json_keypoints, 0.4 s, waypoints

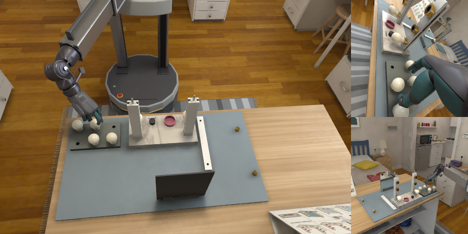R 832 -136 120, 0 -8 -100, 60 80 -6, 71, tips 15 5 122, 24 90 123, 7 90 123, -8 31 78, -18 32 71. Base. Camera 1414 148 973, -56 6 -83, 4 100 5
{"arm": {"points": [831.8, -126.3, 239.2, 804.8, -172.3, 122.6, 859.1, -100.1, 116.7], "thumb": [14.7, 4.8, 122.1], "index": [23.9, 90.3, 122.7], "middle": [6.6, 90.3, 122.8], "ring": [-8.3, 31.1, 78.3], "little": [-17.9, 32.0, 70.6]}, "base": [0.0, 0.0, 0.000]}

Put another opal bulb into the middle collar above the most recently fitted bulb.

{"arm": {"points": [831.0, -125.3, 229.8, 804.4, -171.2, 113.1, 858.4, -99.3, 107.3], "thumb": [14.7, 4.7, 122.1], "index": [23.8, 90.3, 122.8], "middle": [6.6, 90.4, 122.8], "ring": [-8.7, 31.0, 76.9], "little": [-18.1, 32.6, 70.5]}, "base": [0.0, -0.1, 0.000]}
